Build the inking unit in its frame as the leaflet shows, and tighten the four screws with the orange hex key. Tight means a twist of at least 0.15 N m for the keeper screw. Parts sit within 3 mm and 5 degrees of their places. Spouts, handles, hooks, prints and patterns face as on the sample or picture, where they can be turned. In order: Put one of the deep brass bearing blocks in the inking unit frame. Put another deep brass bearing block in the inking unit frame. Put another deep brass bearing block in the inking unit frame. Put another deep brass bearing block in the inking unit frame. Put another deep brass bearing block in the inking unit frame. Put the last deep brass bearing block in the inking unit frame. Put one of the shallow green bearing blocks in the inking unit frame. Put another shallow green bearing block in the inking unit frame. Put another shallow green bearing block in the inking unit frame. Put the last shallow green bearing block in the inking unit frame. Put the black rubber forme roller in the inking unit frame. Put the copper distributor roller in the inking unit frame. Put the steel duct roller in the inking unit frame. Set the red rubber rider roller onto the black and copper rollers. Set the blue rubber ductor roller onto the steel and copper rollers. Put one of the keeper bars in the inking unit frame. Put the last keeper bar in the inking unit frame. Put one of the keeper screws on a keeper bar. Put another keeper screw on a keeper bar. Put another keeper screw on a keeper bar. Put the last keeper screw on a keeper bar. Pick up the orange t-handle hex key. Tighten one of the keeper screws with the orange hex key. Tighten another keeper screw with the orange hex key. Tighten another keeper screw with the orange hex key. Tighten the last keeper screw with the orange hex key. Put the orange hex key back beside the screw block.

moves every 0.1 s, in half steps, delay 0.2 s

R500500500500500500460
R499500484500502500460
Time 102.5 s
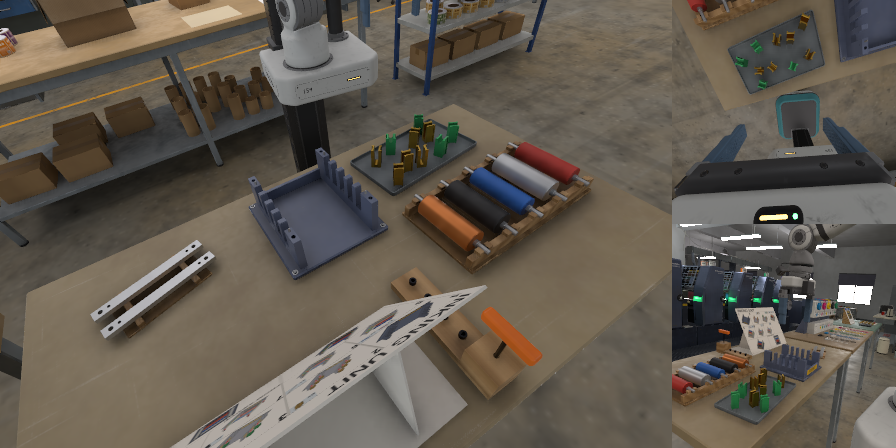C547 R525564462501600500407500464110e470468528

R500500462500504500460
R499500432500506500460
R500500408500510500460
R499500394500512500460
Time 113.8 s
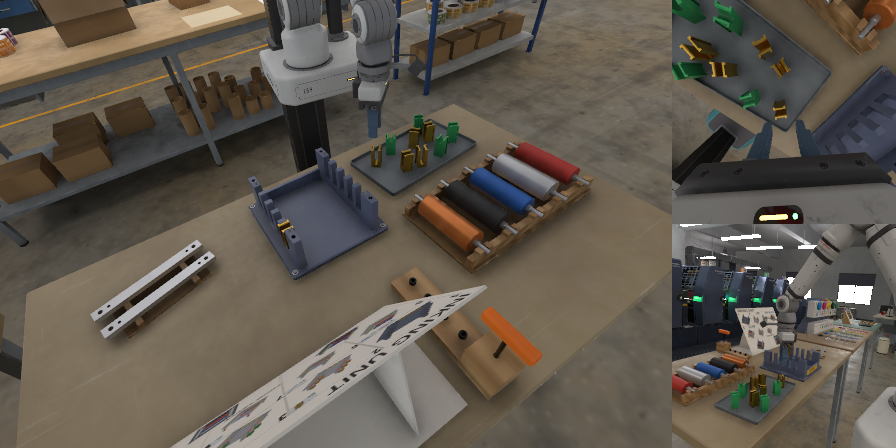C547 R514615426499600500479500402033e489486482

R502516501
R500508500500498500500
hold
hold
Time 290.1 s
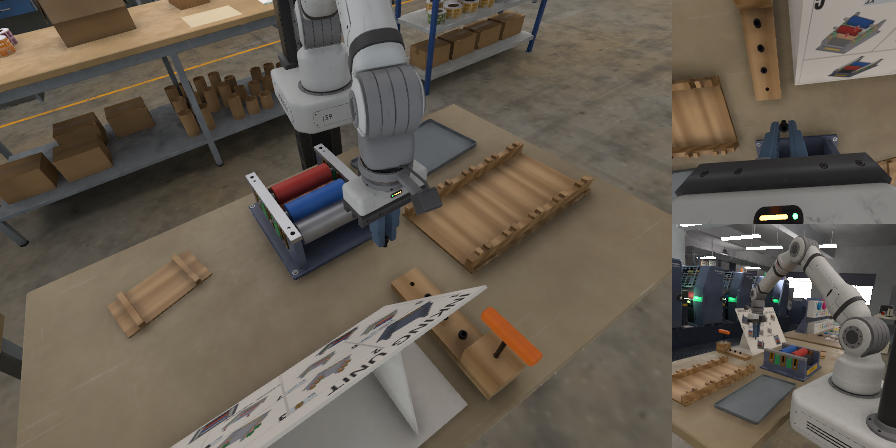C547 R506605338500600500415500447012e493500419

R402500528
R404502529
R408504529
R425506524
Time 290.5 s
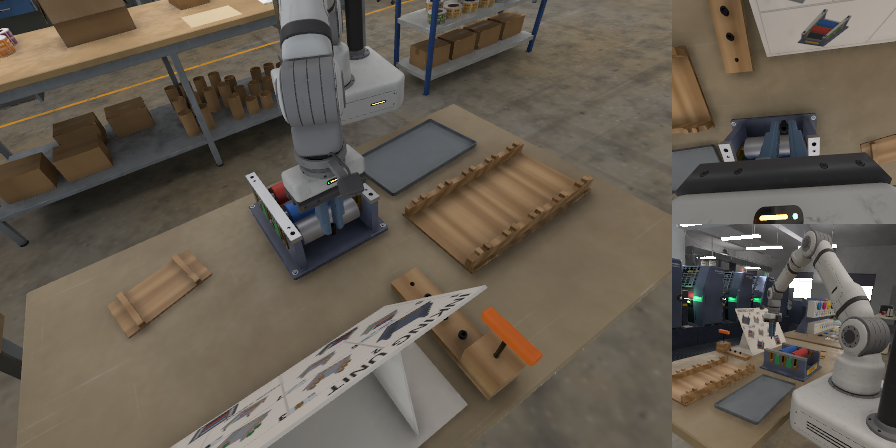C547 R484604345500600500415500447012e483495423

R444508516
R466508509
R482506504
R492504503
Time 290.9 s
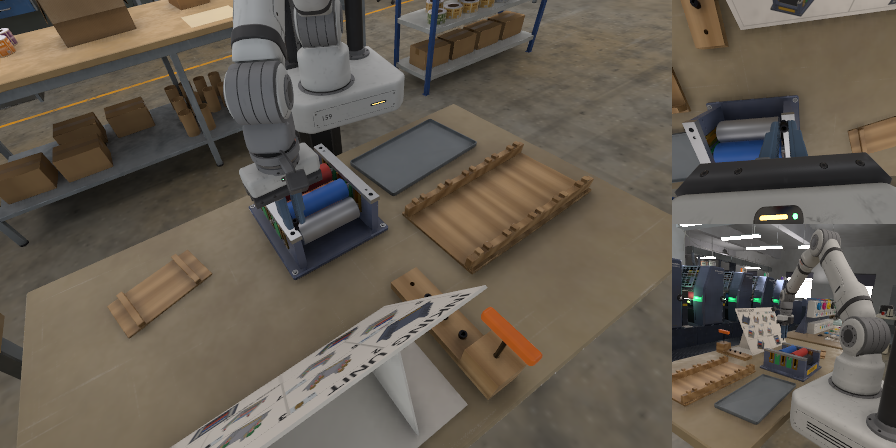C547 R471606349500600500415500447012e477493425

R497502501
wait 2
R500502500
R500508500
R500510500
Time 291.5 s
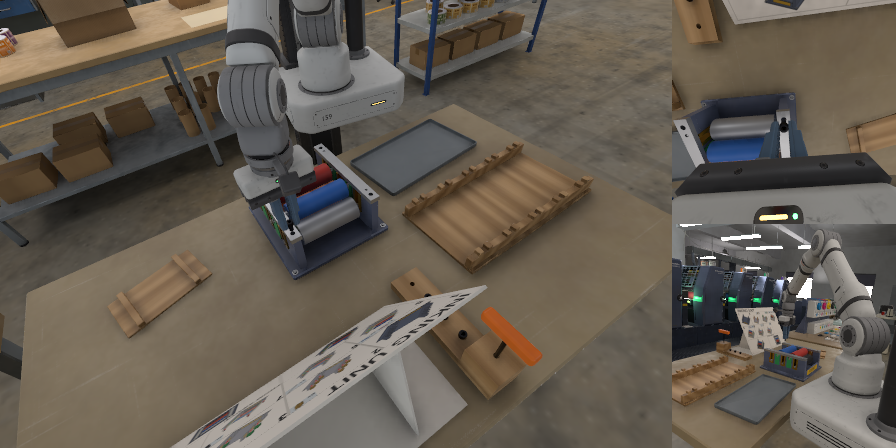C547 R470607349500600500415500447012e476494425

R500510500
R499510502
R499512502
R500512500
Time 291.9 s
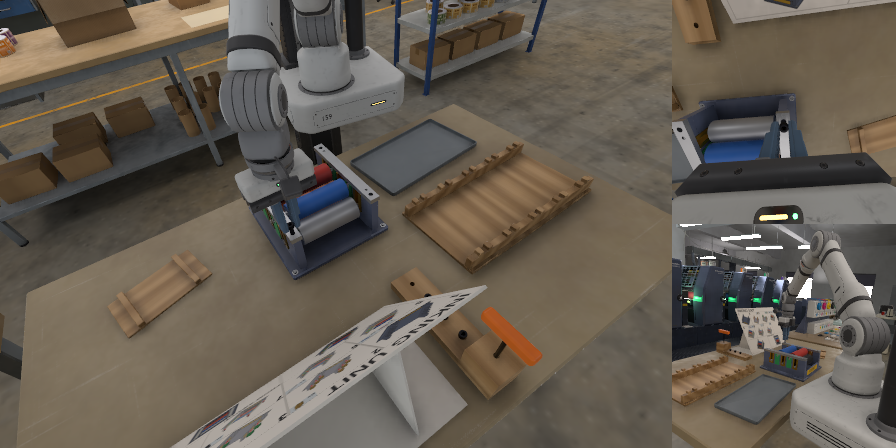C547 R470609349500600500415500447012e476494424

R500512500
R500510500
R500508500
R500500500
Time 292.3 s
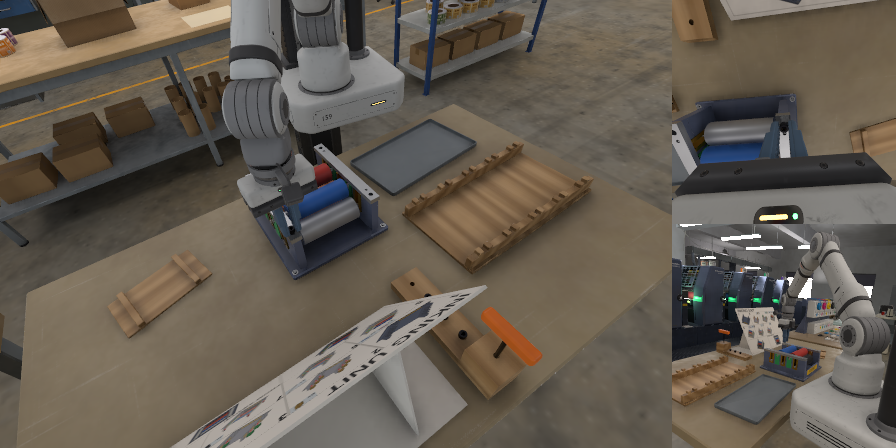C547 R470611349500600500415500447011e476495423

hold
hold
hold
hold
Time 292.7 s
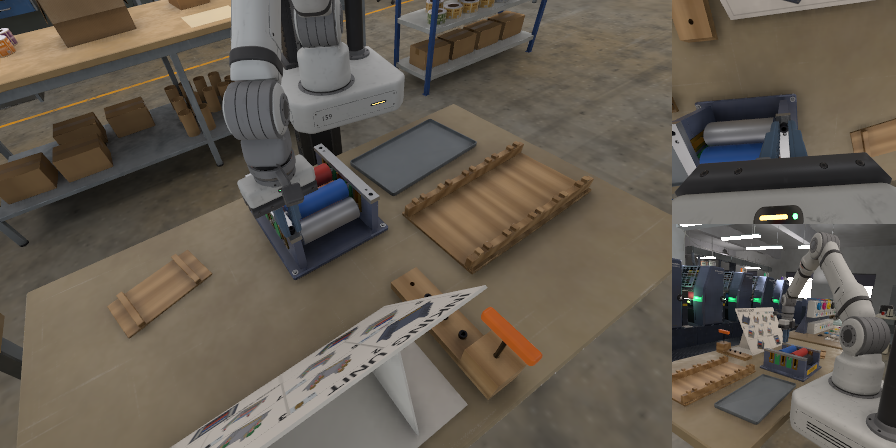C547 R470611349500600500415500447011e476495423

hold
R500500500500500500511
hold
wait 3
R501484498
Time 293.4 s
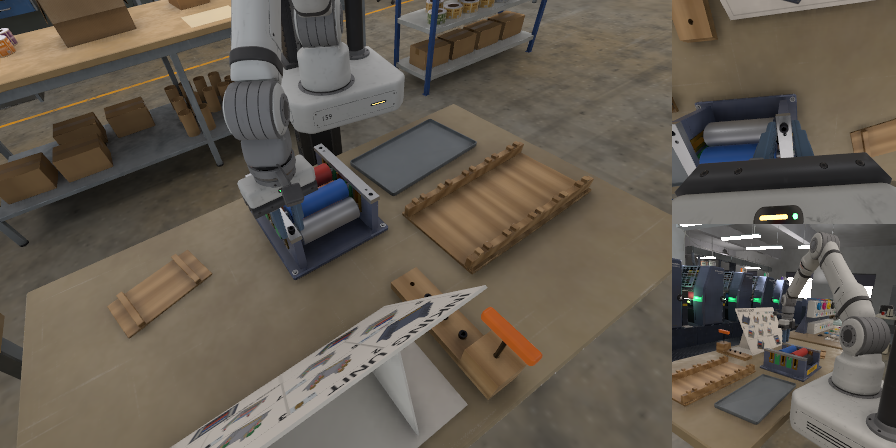C547 R470612349500600500415500447022e476495423

R504460497500502500500
R531448487500504500500
R566452473500508500500
R589468463500510500500
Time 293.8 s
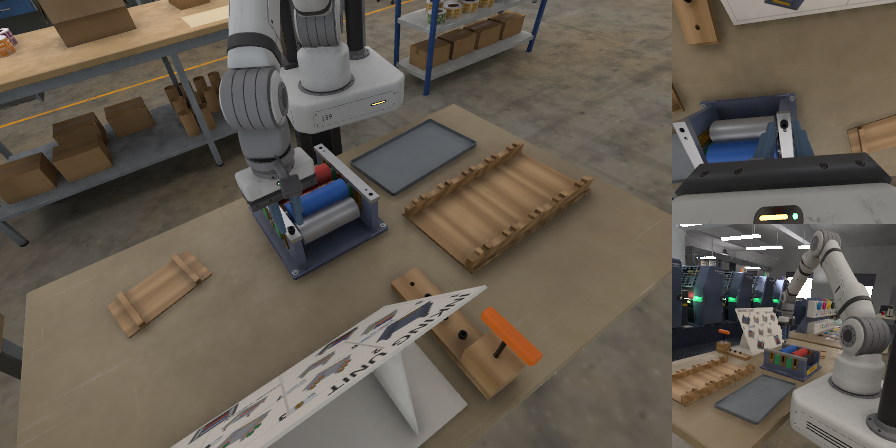C547 R473605348500600500415500448022e477493425

R598484458500510500500
R600494459500510500500
R601498458500510500500
R601502458500510500500
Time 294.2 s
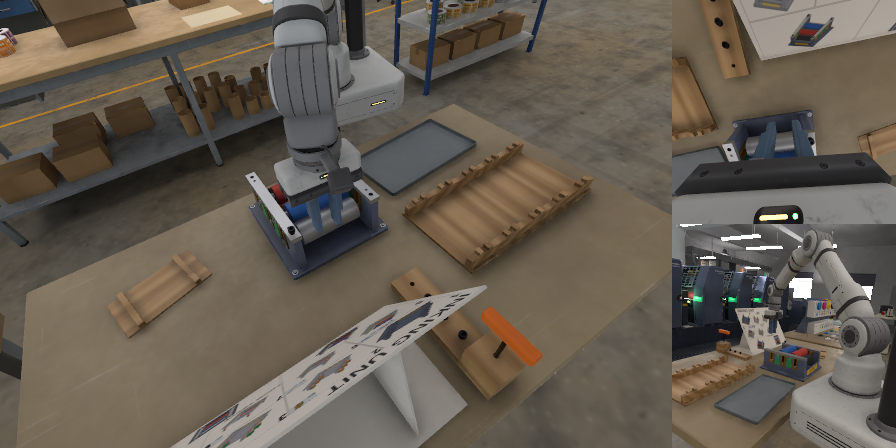C547 R494600339500600500411500455022e487497421

R600506459500510500500
R594522461499510497500
R589542463499510497500
R572566470498508499500
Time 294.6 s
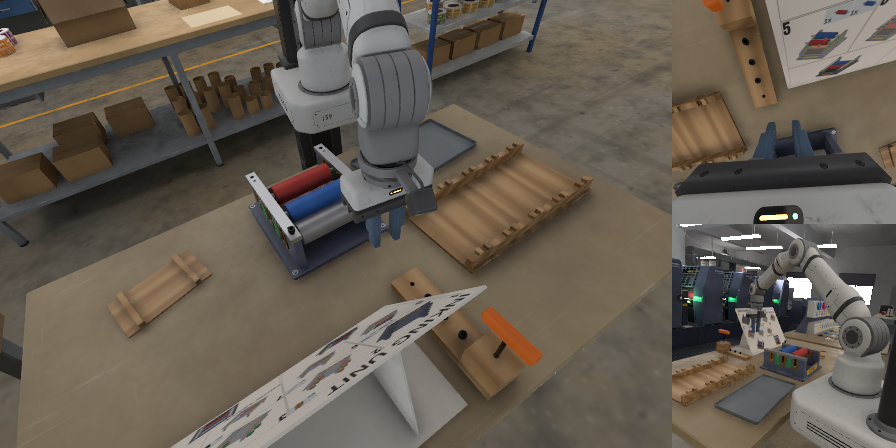C547 R515602330500600500408500462022e498506414

R552586477500508500500
R530586486500508500500
R514576494498508499500
R505552498
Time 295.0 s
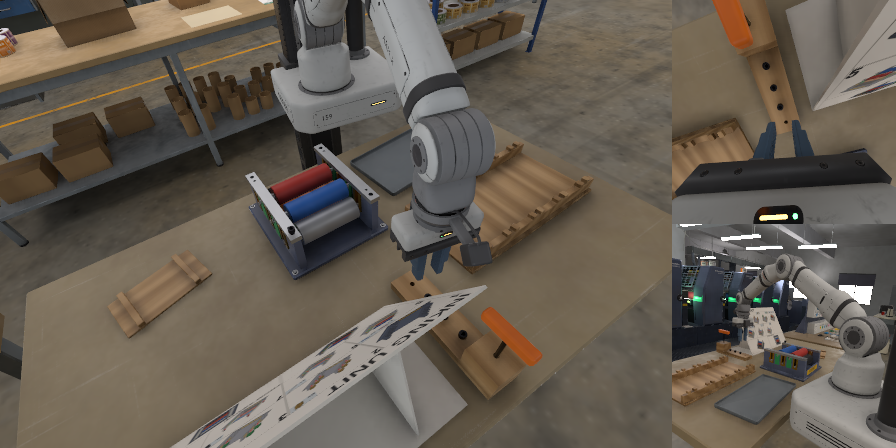C547 R528619325500600501405500468022e505521406

R502528501498502499500
R500512500500502500500
R500506500
R500502500
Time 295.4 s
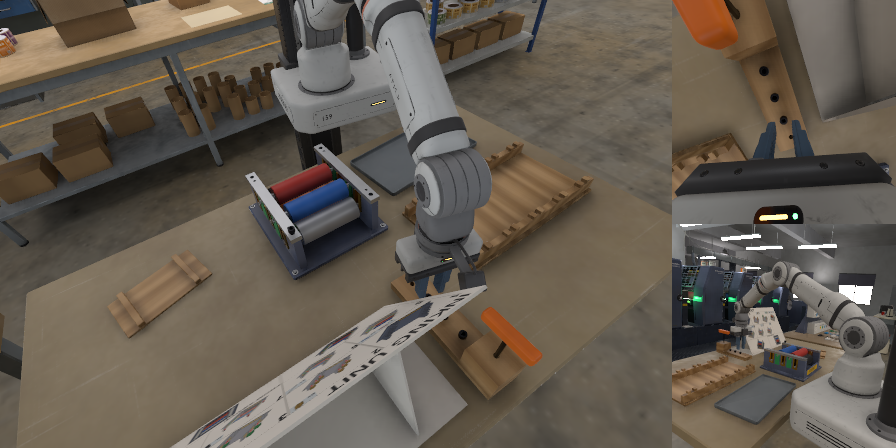C547 R528627325500600500404500471022e506525405

hold
hold
hold
R500502500500506500500
R500502500500514500500
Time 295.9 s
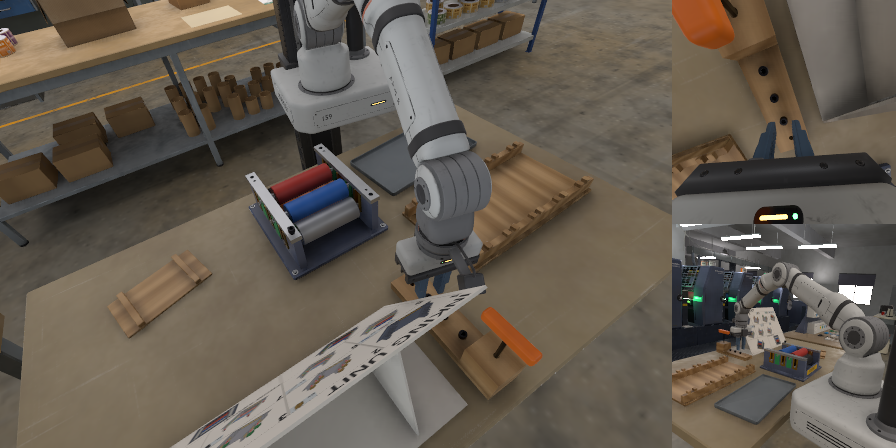C547 R528627325500600500404500471022e506525404

R500502500500522500500
R500502500500526500500
R500504500500526500500
R500504500500522500500
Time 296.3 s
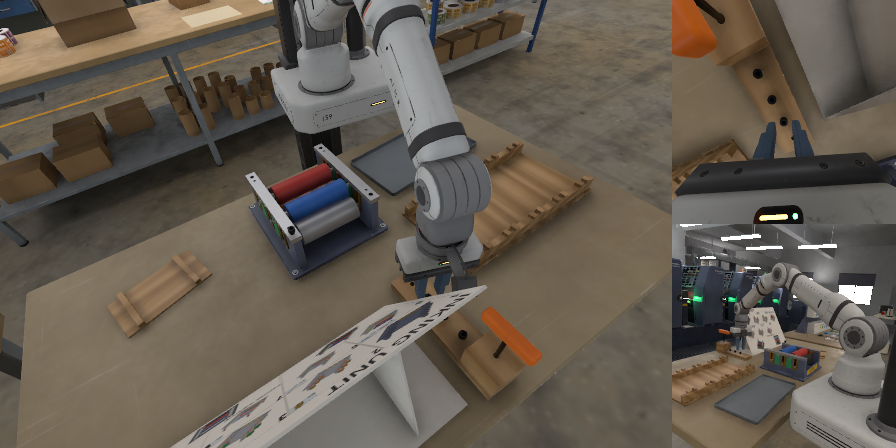C547 R529628325500600500401500485022e506525404

R500512500500514500500
R500520500
R500522500
R500518500
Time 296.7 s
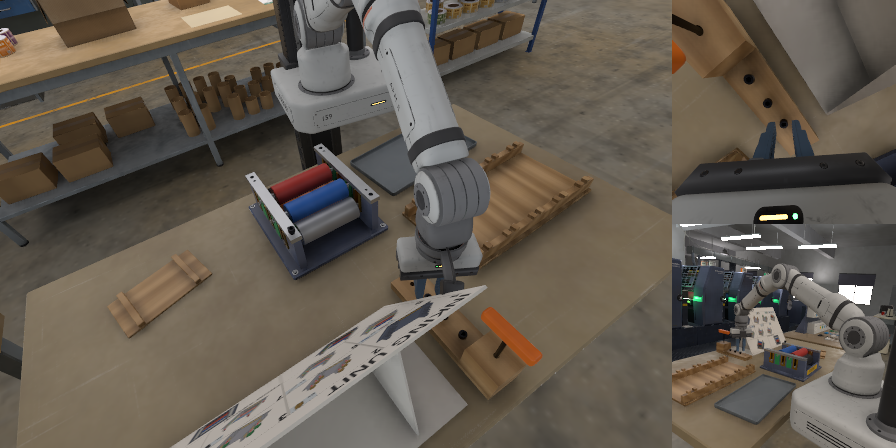C547 R529630325500600500400500496022e506527403

hold
hold
R499498502498500499478
R499500502
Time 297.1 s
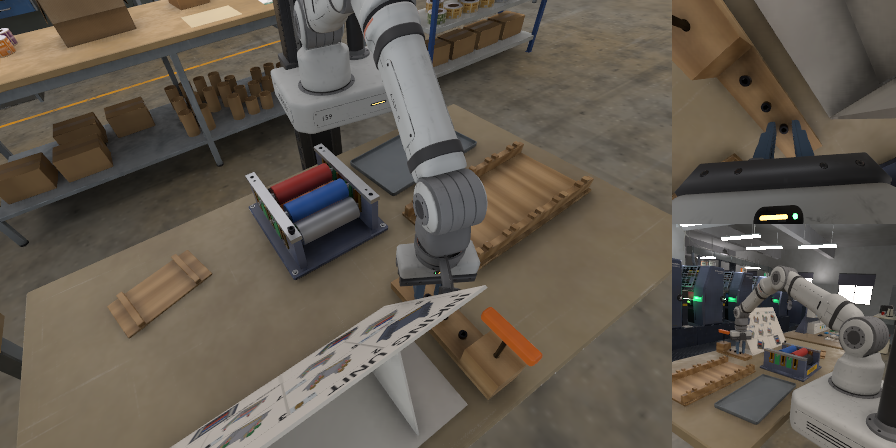C547 R529633325500600500400500496022e506528403

hold
hold
hold
hold
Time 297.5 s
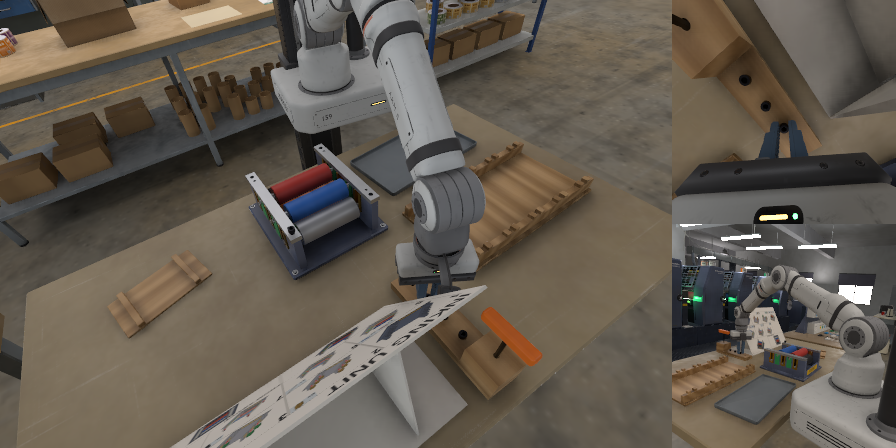C547 R528633325500600500400500496011e506528403

R500498500
R500484500
R500464500
R498442504
R492424507
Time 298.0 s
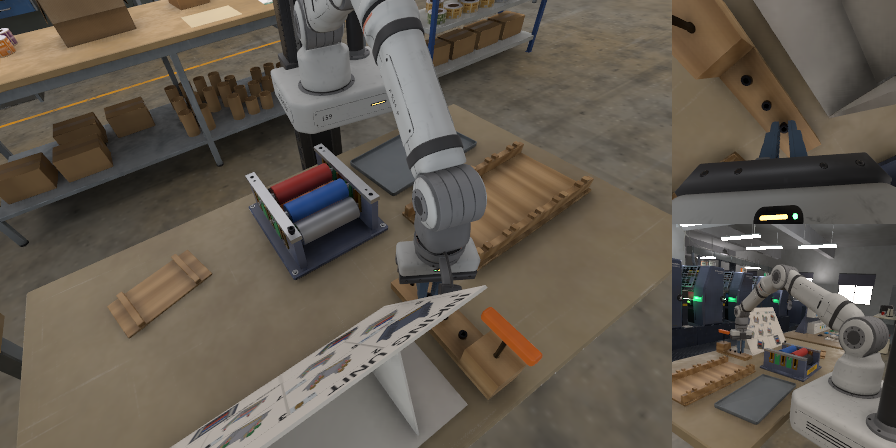C547 R528629325500600500400500496011e506526404

R478412516
R465412529
R446428544
R430448556
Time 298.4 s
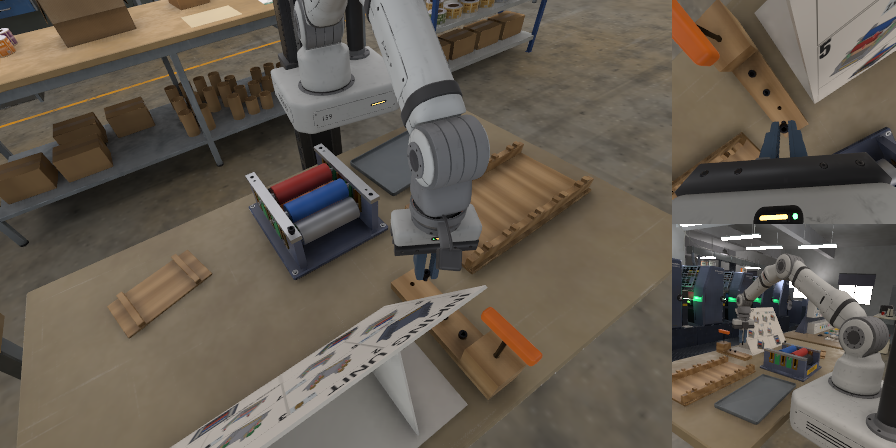C547 R524612328501600499400501496011e502513410

R420472562
R417488565
R417498565502500501500
R416500567
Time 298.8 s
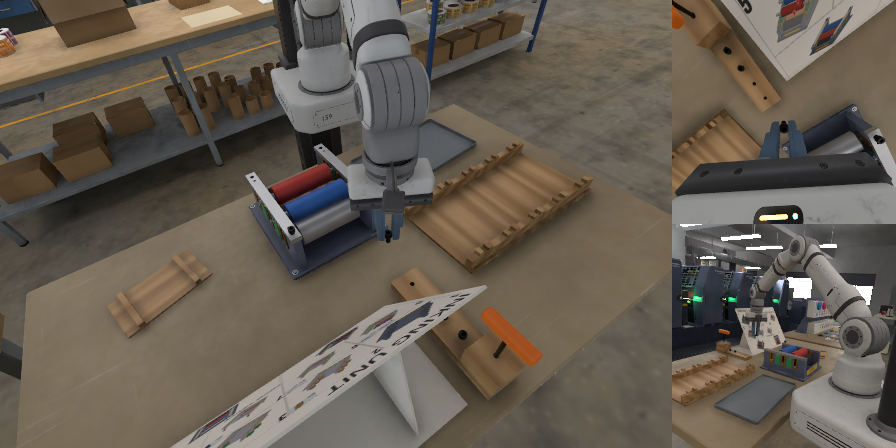C547 R508604341501600499400501496011e493498421

R416500567
R416498567
R416500567
R416500567
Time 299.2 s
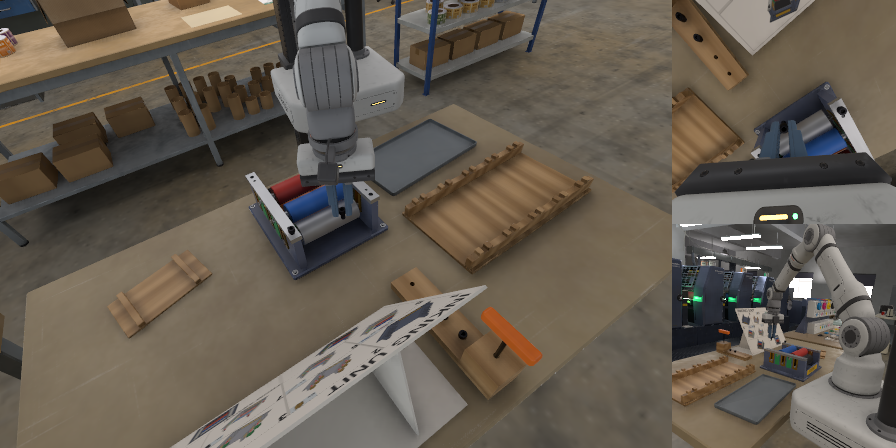C547 R489604356501600500400501496011e485489430

R417500565
R417500565
R416500567
R416500567
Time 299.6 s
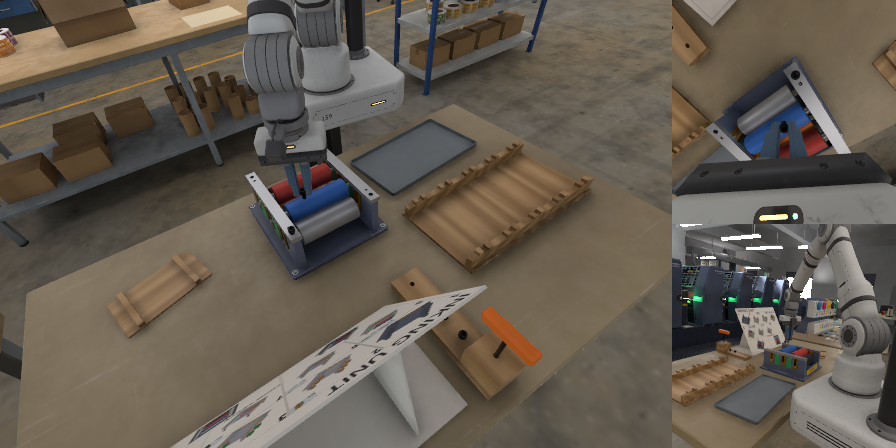C547 R471604370501600500400500496011e477483439

R417500565
R419502561
R429506554
R446508544
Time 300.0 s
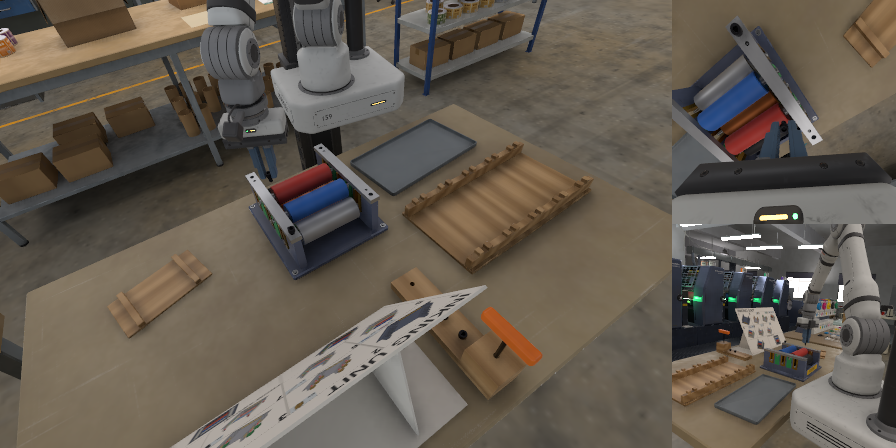C547 R452605384500600499400500496011e469479448

R466508527
R482506513
R493506505
R499504502
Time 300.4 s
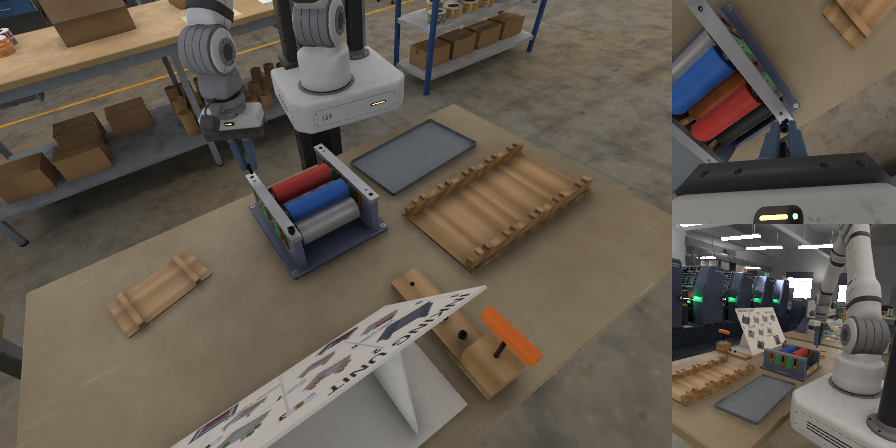C547 R444606391500600500400500496011e466478450

R500502500
hold
hold
hold
R500504500
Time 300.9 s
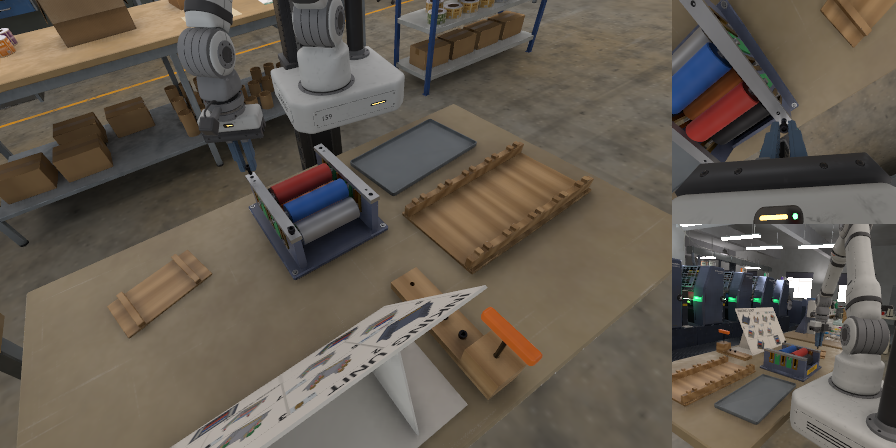C547 R444607391500600500400500496011e466479450

R499508502
R499510502
R499510502
R500510500
R500510500
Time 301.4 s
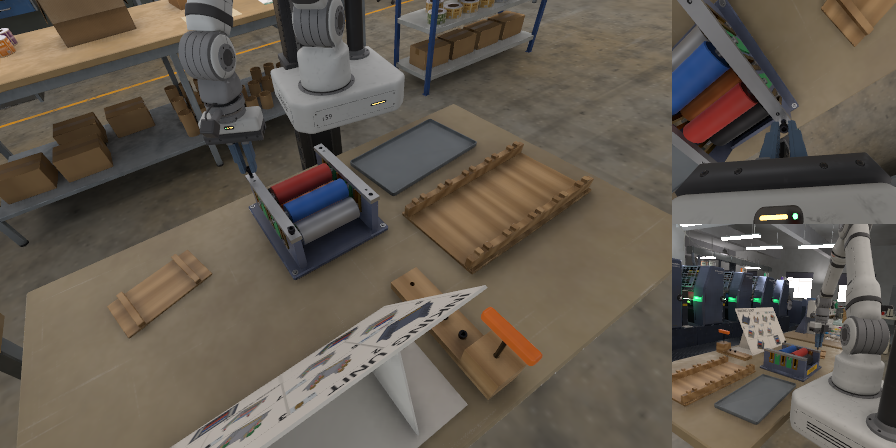C547 R443609392500600500400500496011e465479449

R500510500
R500510500
R500510500
R498508499
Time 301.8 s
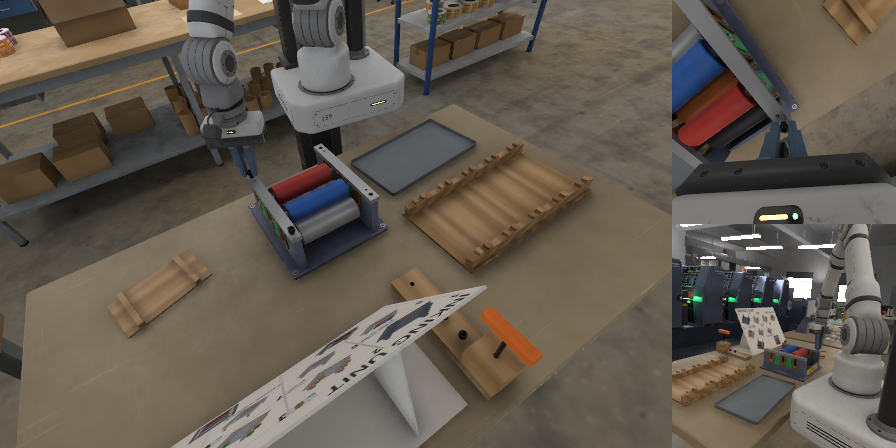C547 R443611392500600500400500496011e464480447

R498500499
hold
hold
hold
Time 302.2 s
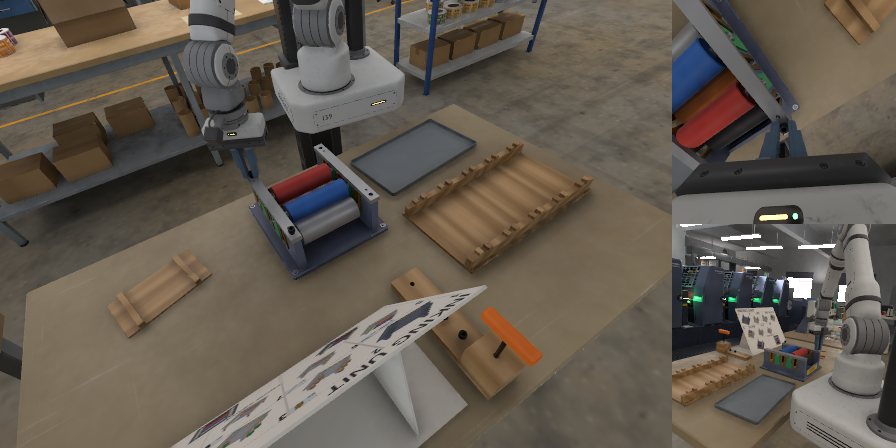C547 R444612392500600500400500496011e464480447

hold
hold
R498500499500500500511
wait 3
R500492500
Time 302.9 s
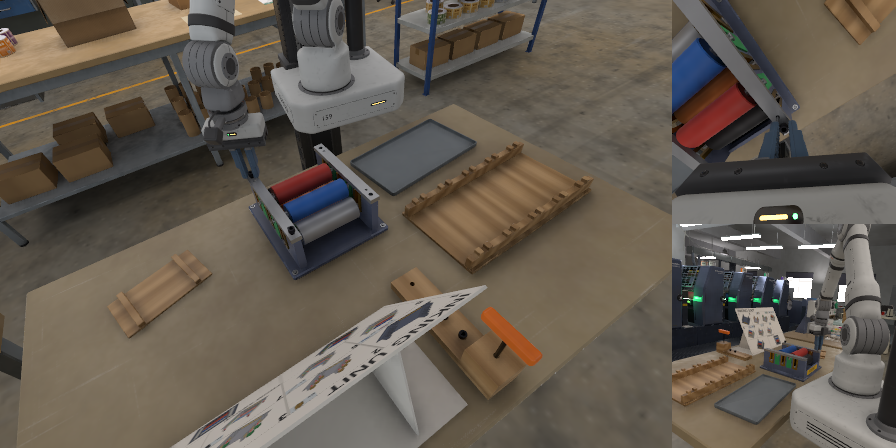C547 R443612392500600500400500496022e464480447

R503472499
R511456492500502500500
R538452470500504500500
R562458449500506500500
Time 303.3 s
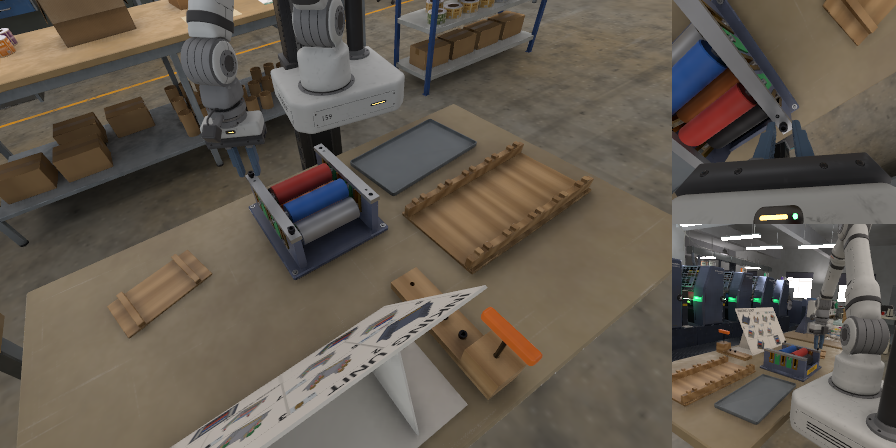C547 R444608391500600500400500496022e466478450

R576474436500506500500
R580488433500506500500
R581496431500506500500
R581500431500506500500
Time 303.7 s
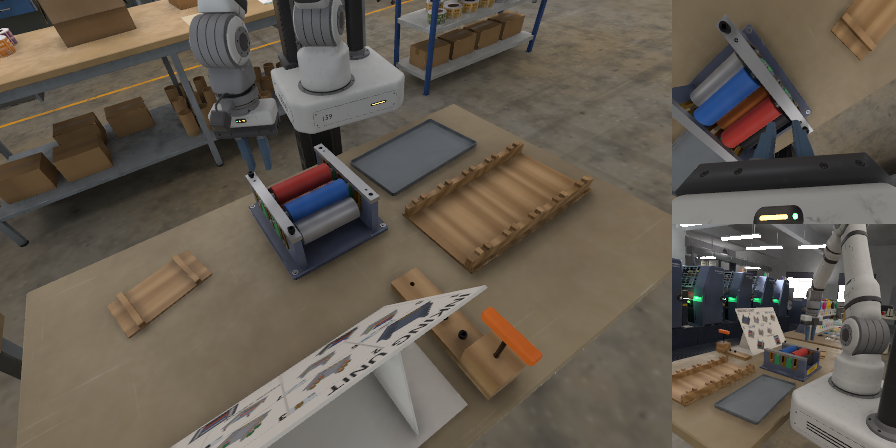C547 R458600380500600500400500501022e473479447

R581500431
R581500431499504497500
R582500432499506497500
R581500434498508499500
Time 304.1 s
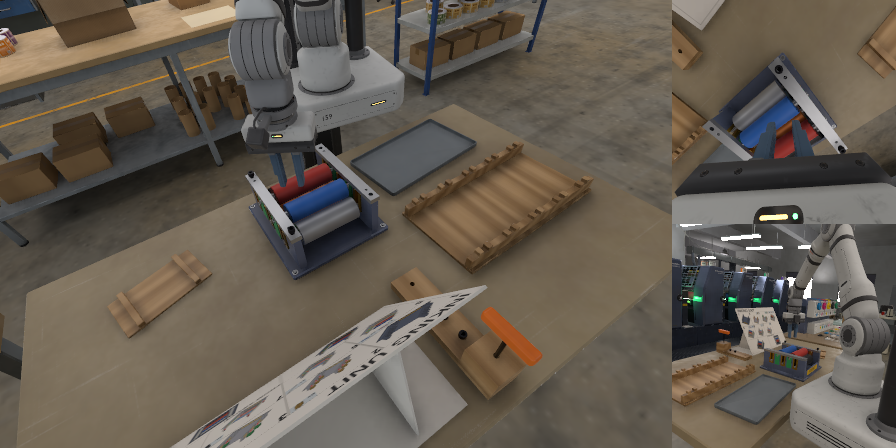C547 R475600365500600500400499504022e480484437

R581500434500506500500
R581498431500506500500
R581500431498506499500
R581500431498506499500
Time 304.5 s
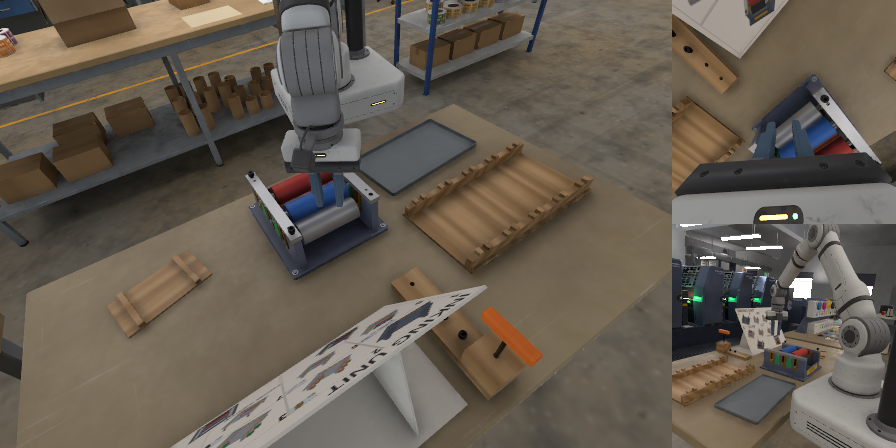C547 R493600350500600501400500509022e488492427

R582500432498506499500
R582502432498506499500
R580506433
R577514434500504500500
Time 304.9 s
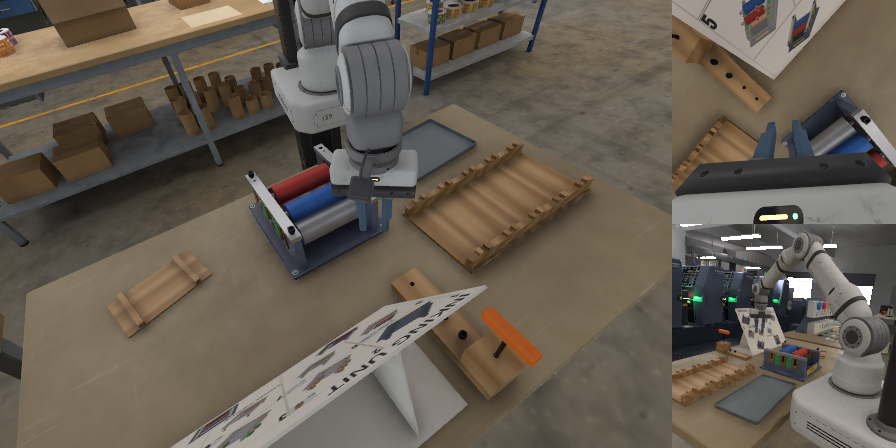C547 R511600335500600500401500514022e497503417

R572536440500506500500
R563560447498506499500
R545580460498506499500
R529586474498506499500
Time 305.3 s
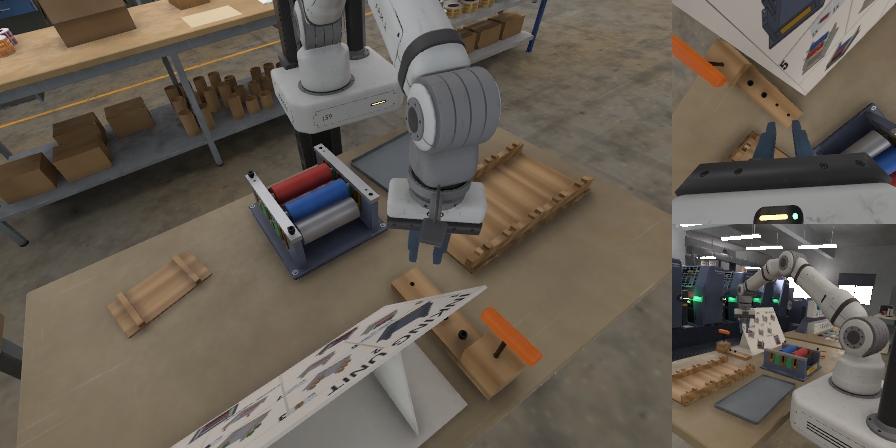C547 R528606321500600501402500518022e505522406

R515576488498504499500
R507558495498504499500
R501536498
R498518499
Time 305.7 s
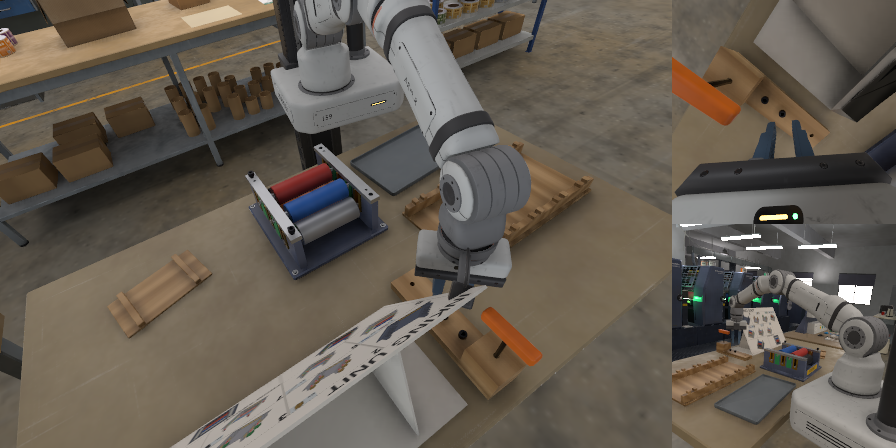C547 R534623317500600500402500522022e508535401

R500508500
R500504500
hold
hold
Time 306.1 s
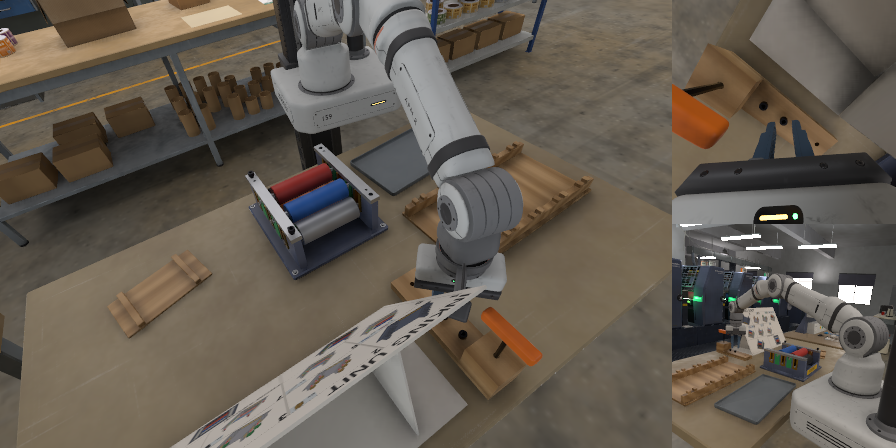C547 R534627316500600500403500522022e509536400

R499508502
R500518500
R500522500
R500518500
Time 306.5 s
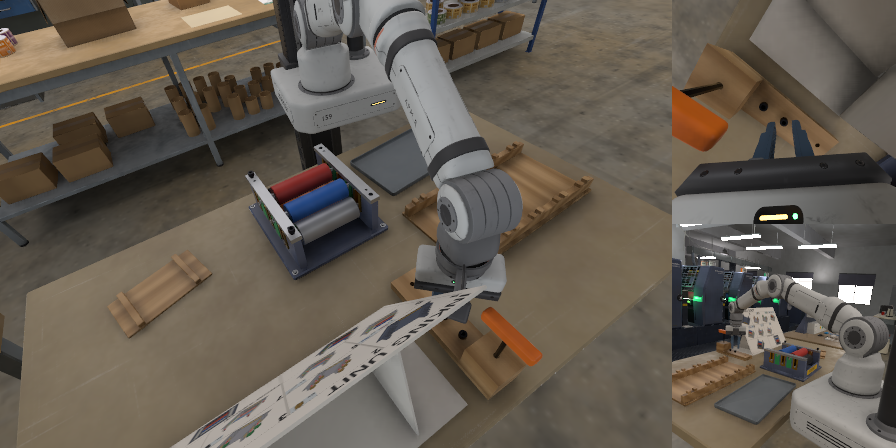C547 R534629316500600500403500522022e509537400

R500514500
R500512500
hold
hold
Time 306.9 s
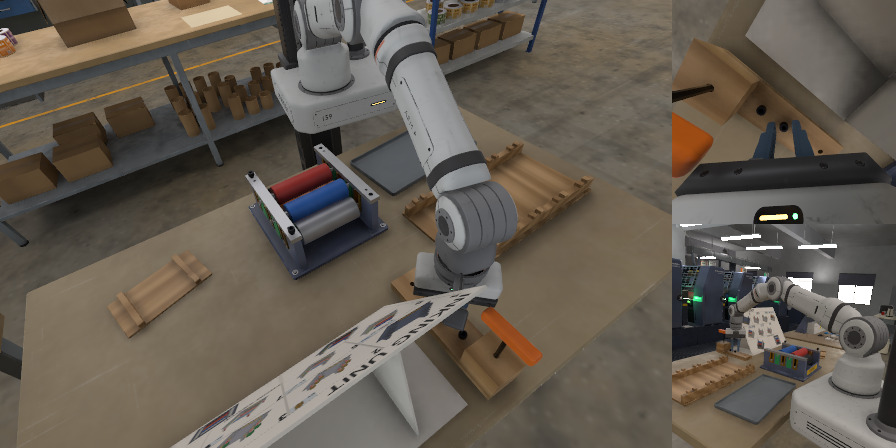C547 R534632316500600500403500522022e509539399

R499498502500500500478
hold
R500500500
hold
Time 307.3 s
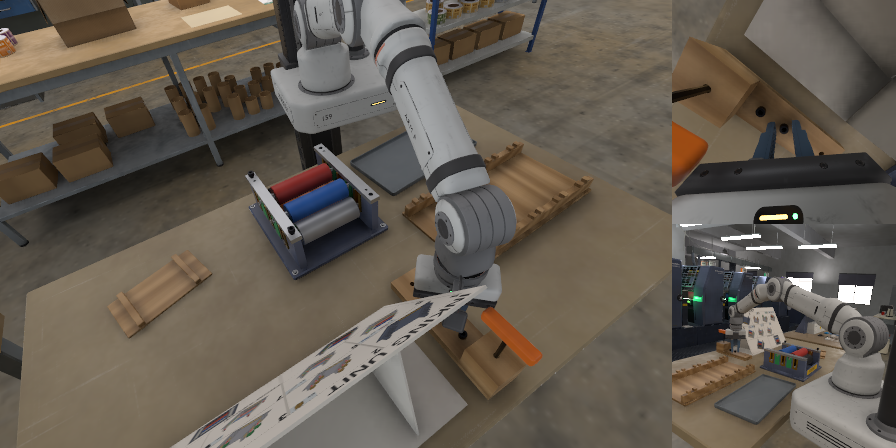C547 R534633316500600500403500522022e509539399

hold
hold
R500498500
R500484500
R499464502
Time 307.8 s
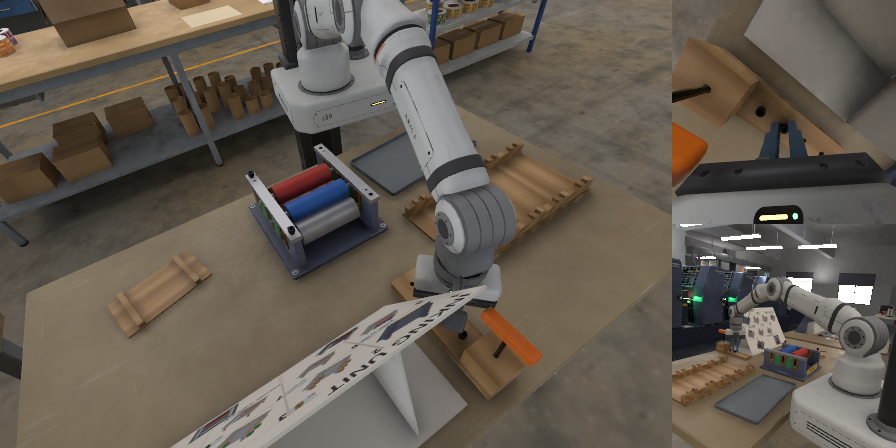C547 R534633316500600500403500522012e509540399

R497438505
R494420508
R485410524
R475410543
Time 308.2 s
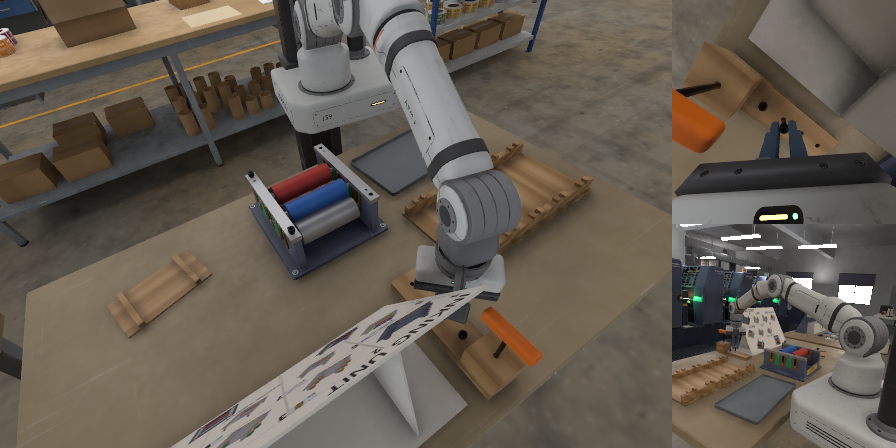C547 R534623317500600499403500522012e508532402

R464426565
R455448583
R450474591
R449490595
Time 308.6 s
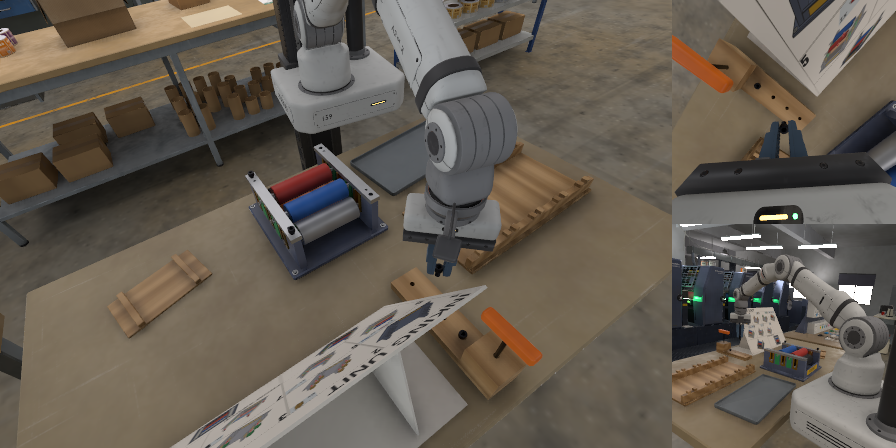C547 R527606328500600499403501522012e503509413

R448498597
R447500599
R447500599
R448500597
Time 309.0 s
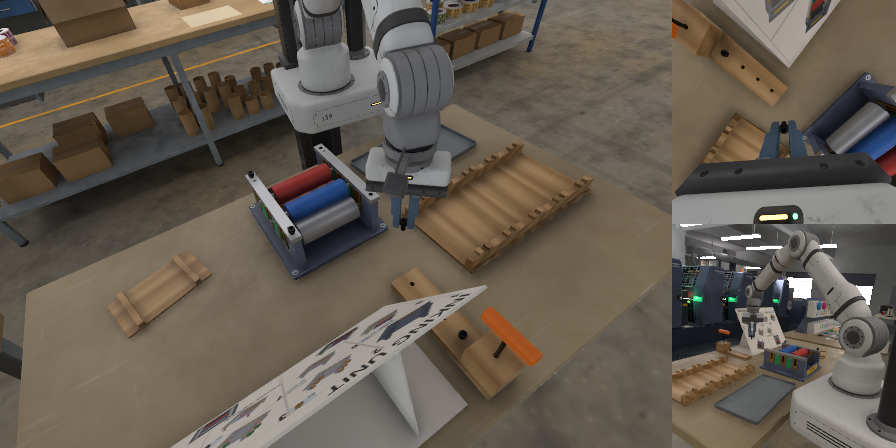C547 R516604348500600499403501522012e497493427

R446500596
R448500597
R448500597
R448500597
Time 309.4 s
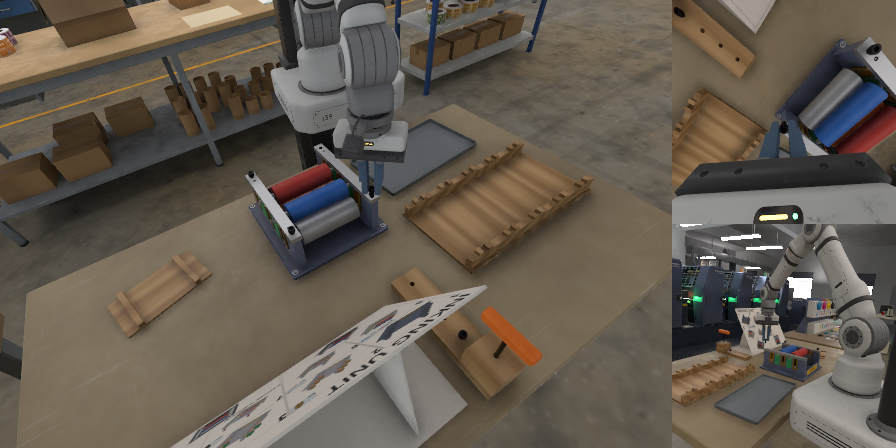C547 R504604369500600499403500522012e491482441

R446500596
R446500596
R448500597
R449502595
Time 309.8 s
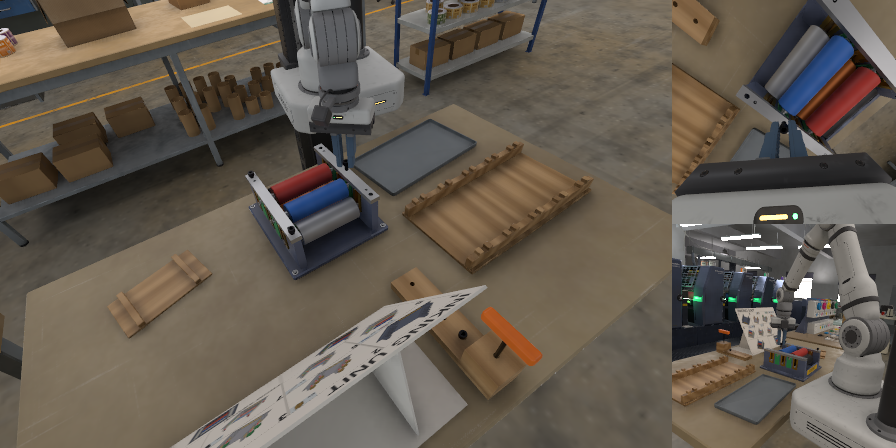C547 R493604391500600499403500522012e485475455

R455504583
R464508565
R477508540
R489508521
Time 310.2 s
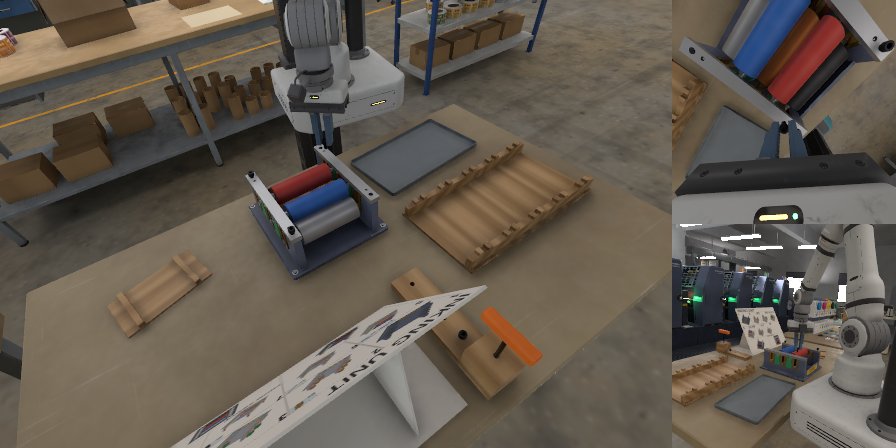C547 R482605410500600499403500522012e482471467

R495506509
R498504504
hold
hold
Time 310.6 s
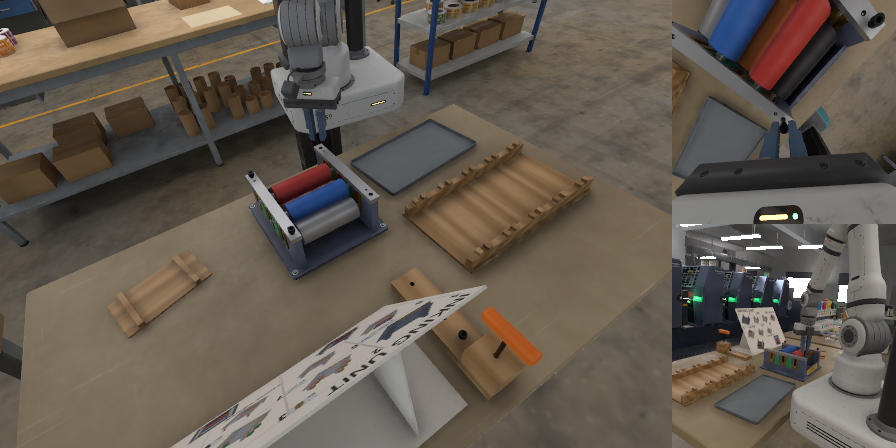C547 R480606414500600500403500522012e481471468

R500500500
R501504498
R503508499
R503510499
R500510500
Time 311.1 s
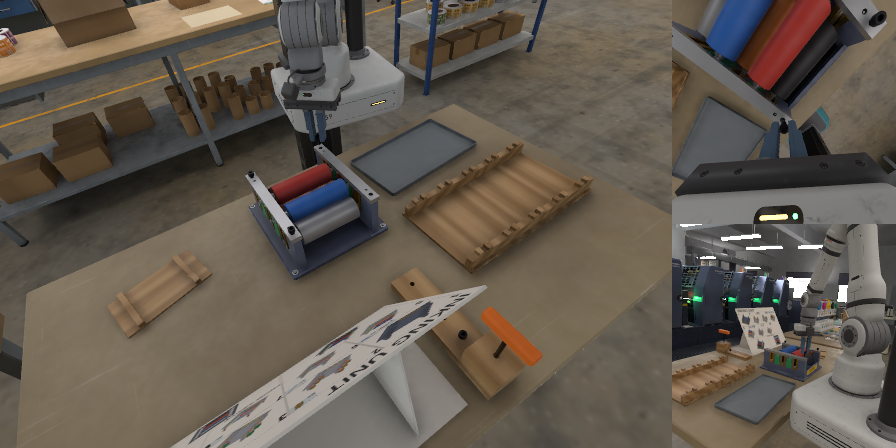C547 R480608414500600500403500523012e481471467

R500510500
R500510500
R500512500
R500510500
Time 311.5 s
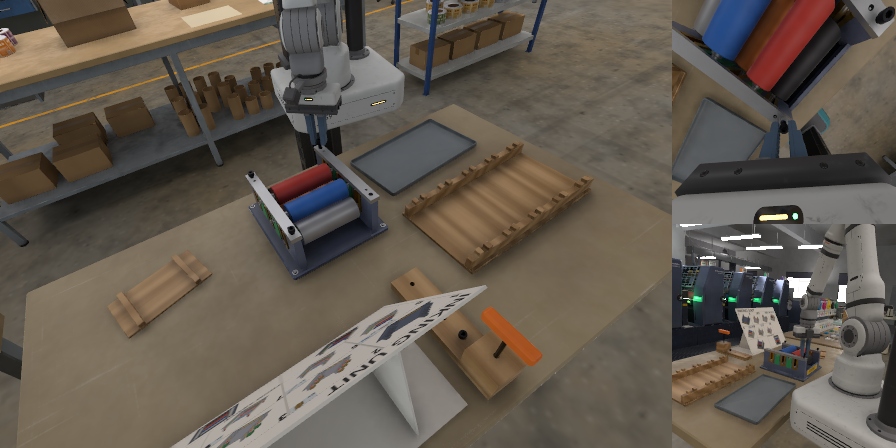C547 R480610414500600500403500523012e481472464

R501510498
R500510500
R500500500
hold
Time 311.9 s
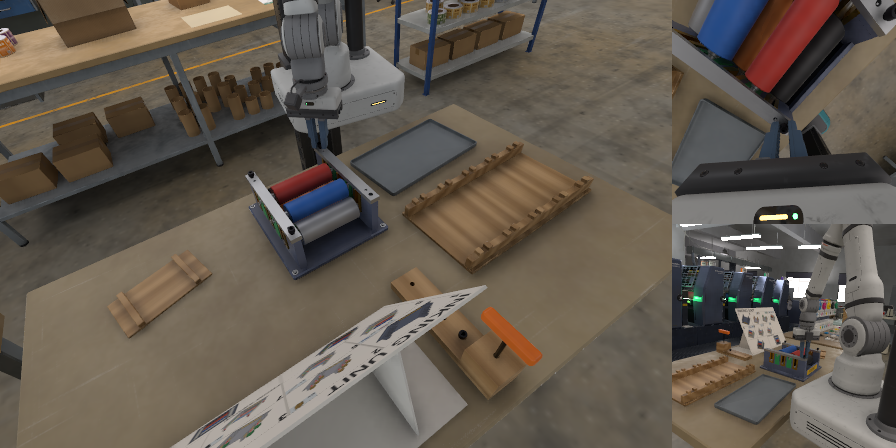C547 R480612414500600500403500523012e481472462

hold
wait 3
R500500500500500500510
hold
R500500500501500498500
